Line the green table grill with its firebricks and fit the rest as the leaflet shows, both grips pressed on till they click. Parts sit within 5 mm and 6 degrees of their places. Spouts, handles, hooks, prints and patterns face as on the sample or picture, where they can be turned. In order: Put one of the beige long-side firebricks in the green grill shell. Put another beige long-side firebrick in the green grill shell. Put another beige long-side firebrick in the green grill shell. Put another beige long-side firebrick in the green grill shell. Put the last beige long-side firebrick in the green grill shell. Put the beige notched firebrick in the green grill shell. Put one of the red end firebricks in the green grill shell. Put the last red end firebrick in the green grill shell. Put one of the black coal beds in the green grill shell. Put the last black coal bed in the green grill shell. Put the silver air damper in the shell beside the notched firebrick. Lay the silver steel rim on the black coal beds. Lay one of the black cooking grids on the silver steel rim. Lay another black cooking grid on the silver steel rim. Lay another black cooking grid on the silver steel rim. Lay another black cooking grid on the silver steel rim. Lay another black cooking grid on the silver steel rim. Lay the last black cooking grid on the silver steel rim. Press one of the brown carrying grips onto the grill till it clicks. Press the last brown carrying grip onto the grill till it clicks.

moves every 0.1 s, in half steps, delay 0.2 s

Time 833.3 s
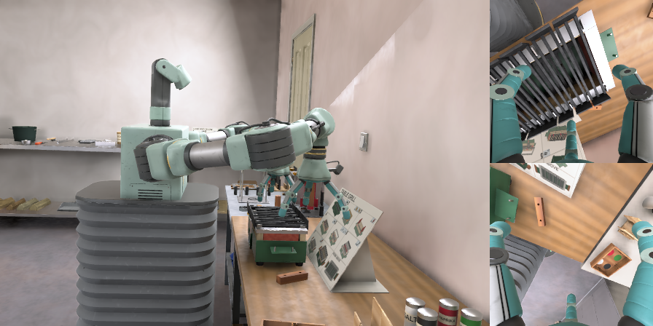C507 R548566533500600501501501400142t500403637i584549637m416548637e513517472 L534578657498599513486487598133t500575647i563463647m436463646e493525705

L604490617494432494500t500491500i490506500m510506500
L608500617494430492500t500491500i490506500m511506500
L612508611494428492500t500492500i490506500m511506500
L619526588494428492500t500492500i490506500m510506500
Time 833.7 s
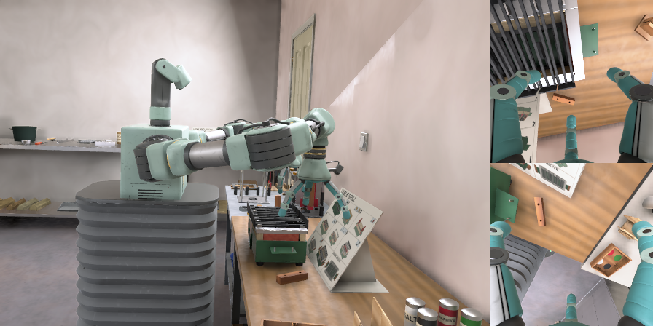C507 R548566533500600501501501400142t500403637i584549637m416548637e513517472 L549574673496600508454491588107t500567647i550471647m449471647e491523706

L623546558494430492500t500491500i490506500m510506500
L617570512496438492500t500491500i490506500m510506500
L605590469496450494500t500490500i489506500m510506500
L587600432498464496500t500490500i490505500m510506500
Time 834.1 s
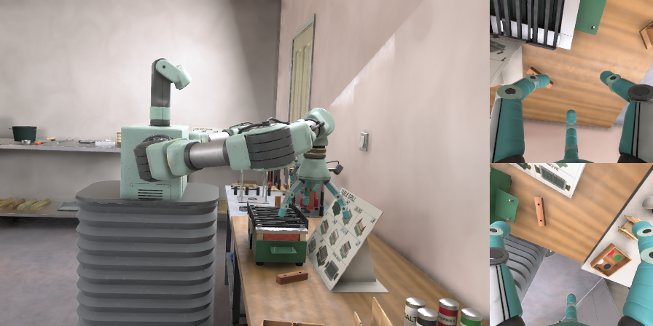C507 R548566533500600501501501400142t500403637i584549637m416548637e513517472 L568578686497600502424497565081t500556647i539478647m461478647e498525701

L571602406498474496500t500489500i495502500m504503500
L557598395500484496500t500488500i497502500m504502500
L543592394500490496500t500488500
L529576406t500497499i494504499m506503499
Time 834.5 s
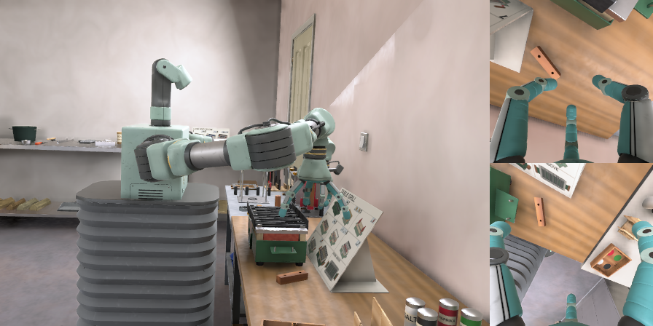C507 R548566533500600501501501400142t500403637i584549637m416548637e513517472 L582593677499600500413499549058t500543647i529483647m471483647e511534686

L520556427t500491497i486508495m514508495
L510534453t500496499i497502499m503502499
Lt500491499i494503498m506504498
Lt500501502i508495503m492496503
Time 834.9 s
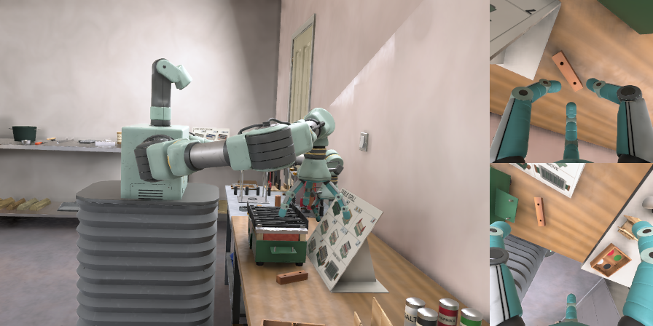C507 R548566533500600501501501400142t500403637i584549637m416548637e513517472 L588605663500600500411500546037t500533645i520488644m480488644e517542675

Lt500502501i507496502m493496502
L496496498500500500500
hold
hold
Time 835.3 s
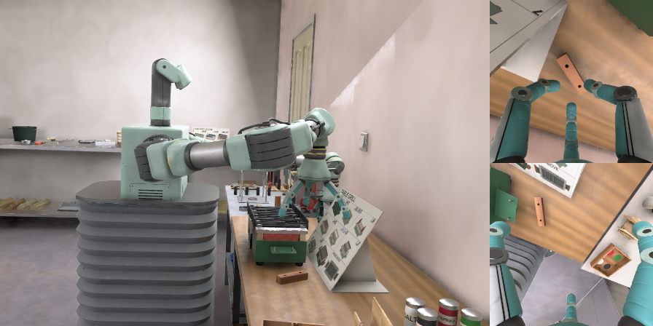C507 R548566533500600501501501400142t500403637i584549637m416548637e513517472 L588607662500600500411500546045t500531646i526485646m474485646e518544673

L498514500
L496534500500498500500
L496554500
L496562500
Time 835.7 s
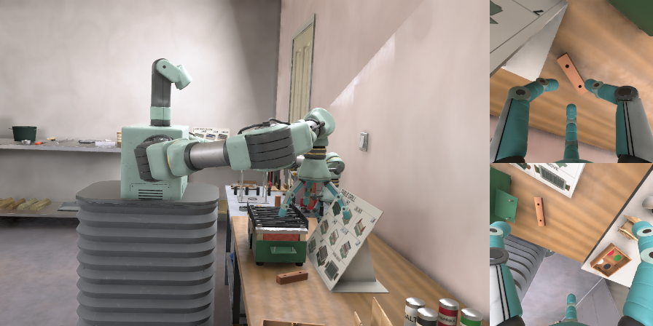C507 R548566533500600501501501400142t500403637i584549637m416548637e513517472 L588608661500600500411500546048t500532646i527484646m473484646e518544673

L496562500
L496558500
L494550500
L496540498
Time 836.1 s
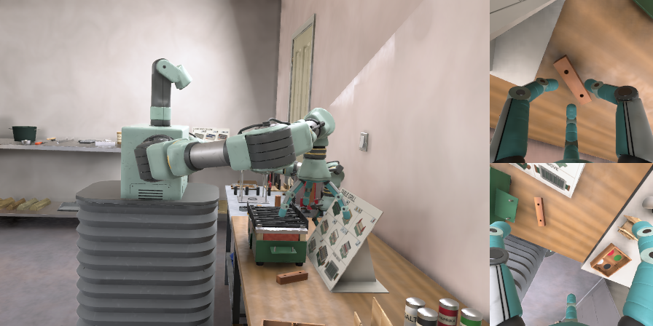C507 R548566533500600501501501400142t500403637i584549637m416548637e513517472 L588617661500600500411500545048t500532646i527484646m473484646e518549670

L494524500
hold
hold
Lt500496500i497502500m503502500
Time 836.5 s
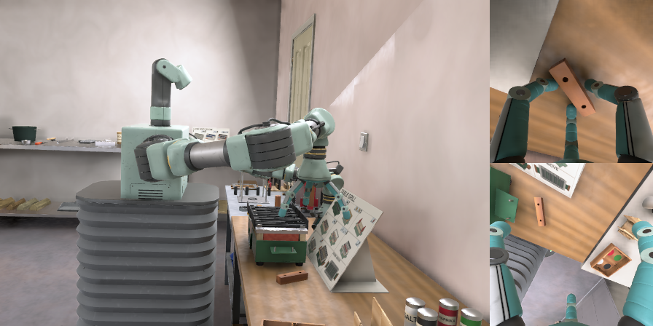C507 R548566533500600501501501400142t500403637i584549637m416548637e513517472 L588624661500600500411500545048t500532646i527484646m473484646e518553668

Lt500489500i490506500m510506500
Lt500489500i490506500
Lt500488500i490506500m510506500
Lt500496498i495504498m505503498
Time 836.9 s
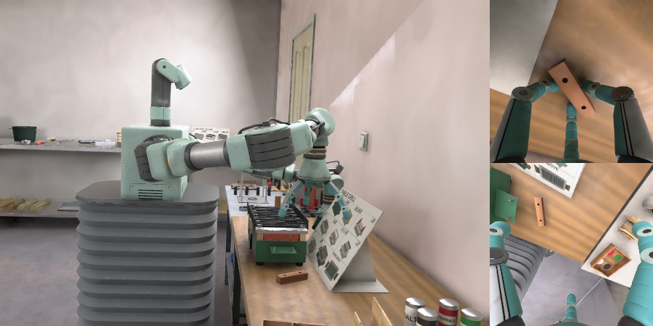C507 R548566533500600501501501400142t500403637i584549637m416548637e513517472 L588624662500600500411500545036t500526647i522487647m477487647e518553668

Lt500486493i485511491m515511491
Lt500477487i475517482m525517482
L496498498t500473485i475518481m524518481
L496496498t500473486i479517484m521517484
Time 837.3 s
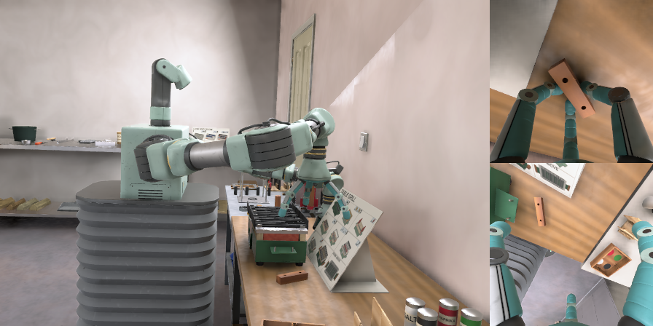C507 R548566533500600501501501400142t500403637i584549637m416548637e513517472 L588624662500600500411500545027t500524647i517488646m483488646e518553668

L496486498i485516487m515516488
L494474500m515516488
L496462500
L494458500
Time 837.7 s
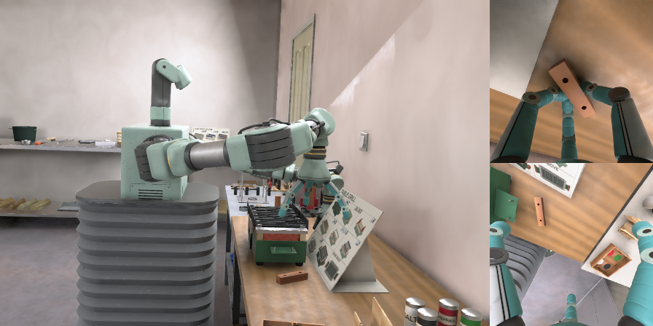C507 R548566533500600501501501400142t500403637i584549637m416548637e513517472 L588623661500600500411500545016t500524647i506489641m494489641e518553668

L496466500
hold
hold
hold
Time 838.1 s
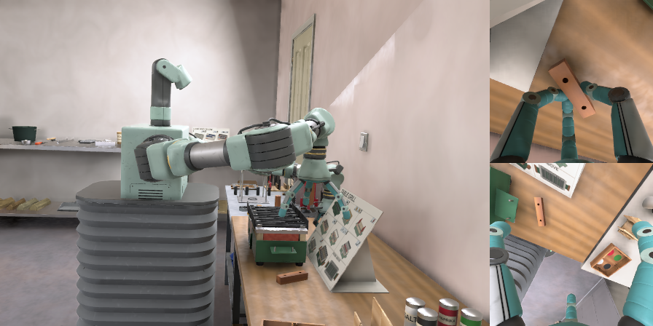C507 R548566533500600501501501400142t500403637i584549637m416548637e513517472 L588618661500600500411500545016t500524647i506489641m495489641e518550670

hold
L496474500
L496448500
L494408500
L490378500500502500500
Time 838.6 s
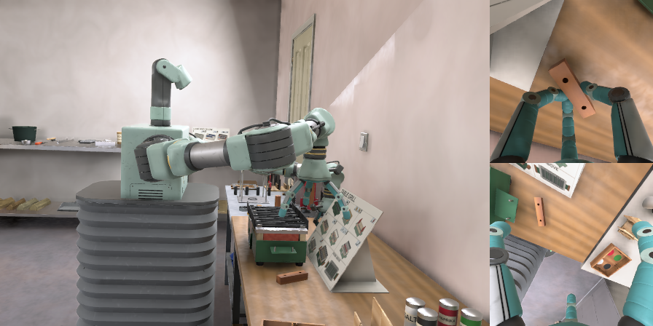C507 R548566533500600501501501400142t500403637i584549637m416548637e513517472 L588617661500600500411500545016t500524647i506489641m495489641e518550670

L480356507500506500500
L467346512500514500500
L443352525500526500500
L418368536500540500500
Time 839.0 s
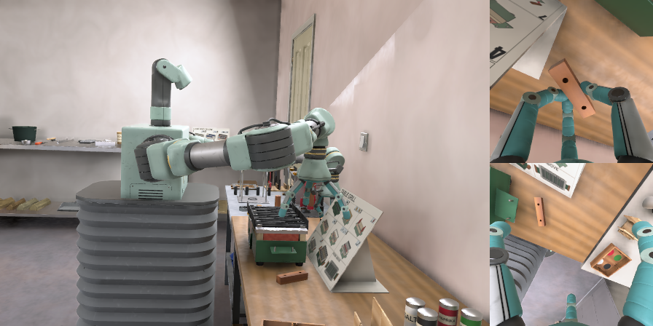C507 R548566533500600501501501400142t500403637i584549637m416548637e513517472 L587599662500600500411500546016t500524647i506489641m495489641e517541674

L390396549502552502500
L369424559502562502500
L355454565502568502500
L349478568502572502500
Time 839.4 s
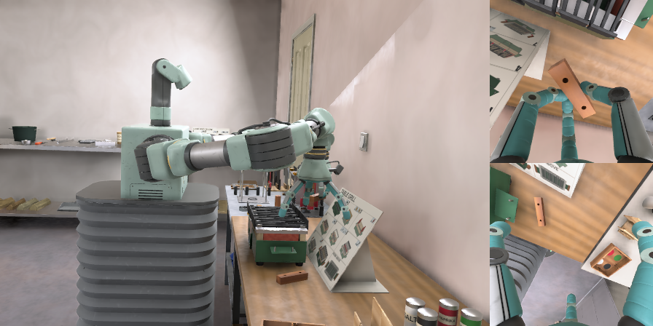C507 R548566533500600501501501400142t500403637i584549637m416548637e513517472 L575579668501600501423500564016t500524647i506489641m495489641e510528688

L347498570502574502500
L349516568504574502500
L355540563502572502500
L367564559502566502500
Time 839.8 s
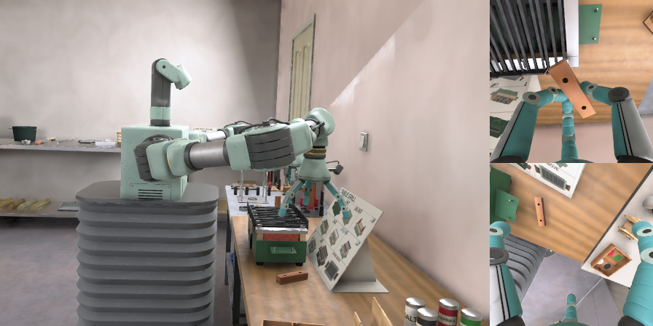C507 R548566533500600501501501400142t500403637i584549637m416548637e513517472 L553575678501600502452499588016t500524647i506489641m495489641e492525706

L392592547502554504500
L420608534502540502500
L449604521502524502500
L470586509
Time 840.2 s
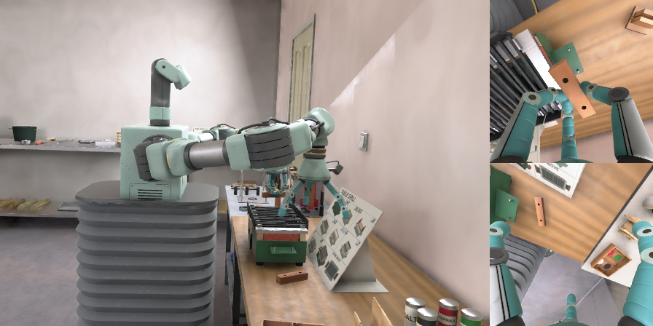C507 R548566533500600501501501400142t500403637i584549637m416548637e513517472 L533586687501600503484497599016t500524647i506489641m495489641e472529718

L486554503500506500500
hold
L496508498
hold
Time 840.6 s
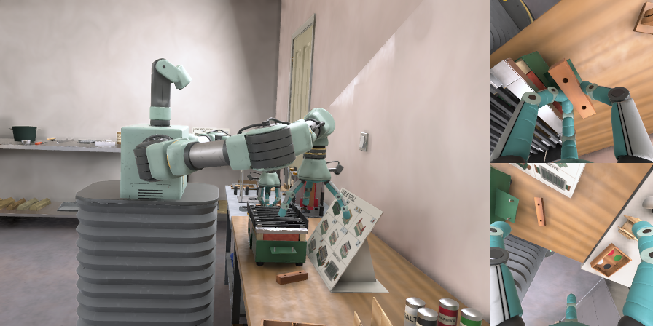C507 R548566533500600501501501400142t500403637i584549637m416548637e513517472 L529599689501600504493497600016t500524647i506489641m495489641e466535721

L498498498
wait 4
L500496498
hold
hold
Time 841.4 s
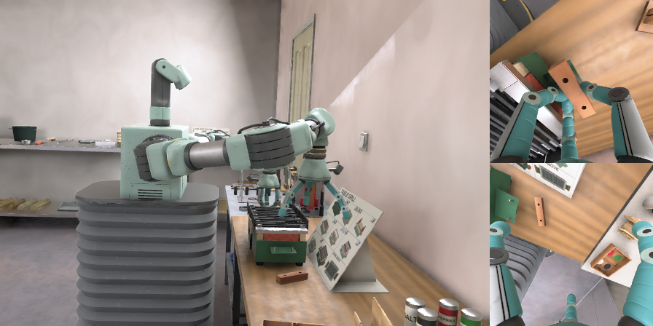C507 R548566533500600501501501400142t500403637i584549637m416548637e513517472 L529600689501600503493497600016t500524647i506489641m495489641e466535721

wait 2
L498502498
L500508498
L500512498
L500514500
L498514500
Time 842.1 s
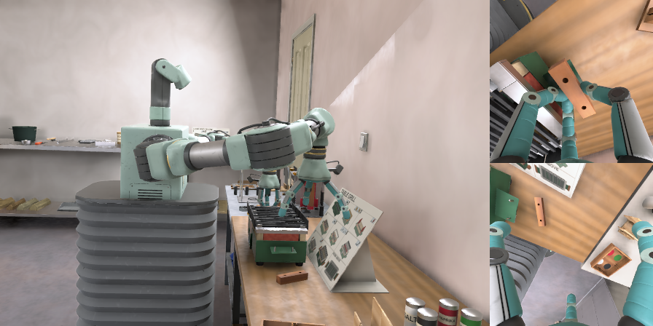C507 R548566533500600501501501400142t500403637i584549637m416548637e513517472 L529601689501600503493497600016t500524647i506489641m495489641e466536721

L498512498
L498508498
hold
hold
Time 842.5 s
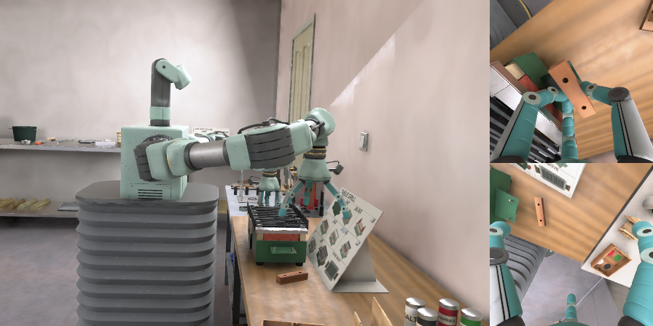C507 R548566533500600501501501400142t500403637i584549637m416548637e513517472 L529603689501600503493497600016t500524647i506489641m495489641e466537721

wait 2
L498502498
L498506498
L498512498
L498512498
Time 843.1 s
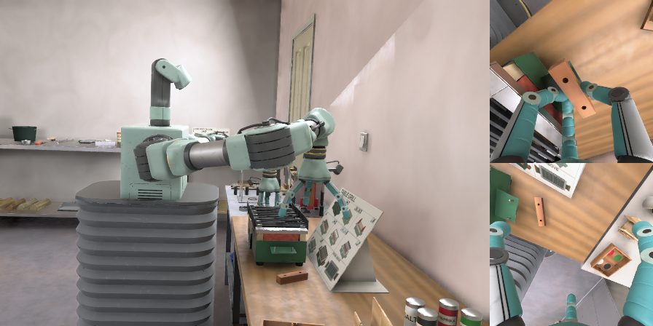C507 R548566533500600501501501400142t500403637i584549637m416548637e513517472 L529604689501600503493497600016t500524647i506489641m495489641e466537721

L498512498
L498510498
L498508498m515516487
L498510498
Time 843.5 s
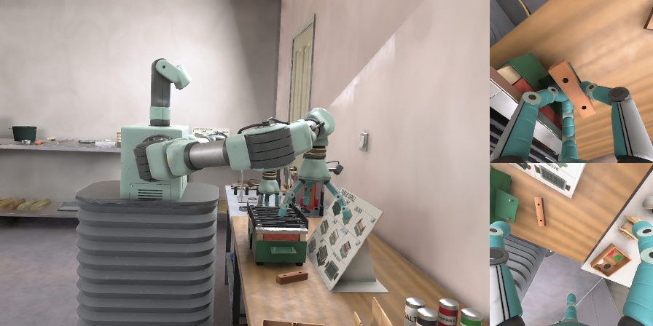C507 R548566533500600501501501400142t500403637i584549637m416548637e513517472 L529606689501600503493497600016t500524647i506489641m495489641e467538721

L498514498
L498516498
L498518498
L498520498
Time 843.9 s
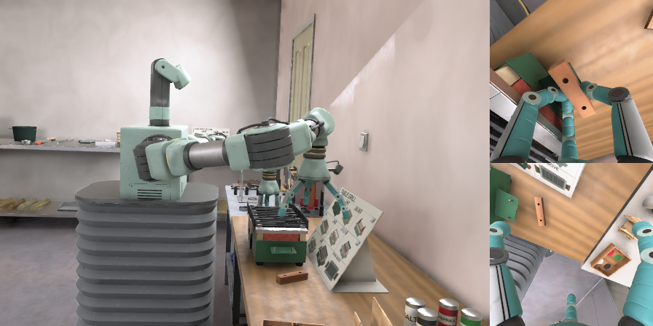C507 R548566533500600501501501400142t500403637i584549637m416548637e513517472 L529607689502600504493496600016t500524647i506489641m495489641e467538721

L498522498
hold
hold
L498518498
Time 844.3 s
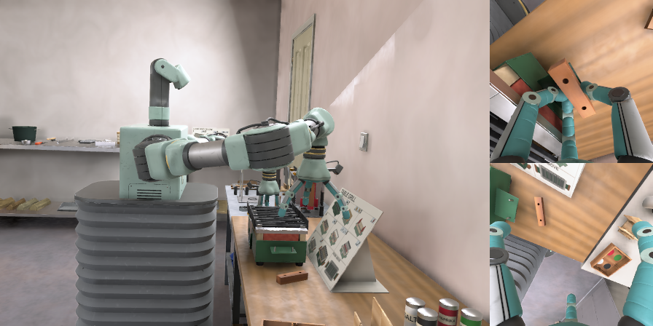C507 R548566533500600501501501400142t500403637i584549637m416548637e513517472 L529607689502600504492496600016t500524646i506490641m495489641e467538721

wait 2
L498512498
L498506498
L498502498
L498498498
L498498498500500500500
